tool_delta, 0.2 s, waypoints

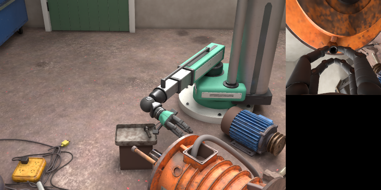R 182 881 1150, 68 16 -72, 32 82 48, 17, tips 19 -17 146, 18 17 147, -18 7 144, -18 -5 144. Camera 1184, 0 51 86, 100 1 0

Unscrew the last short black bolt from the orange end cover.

R502509500496501445485t499518493i500474488m500482490r500519490
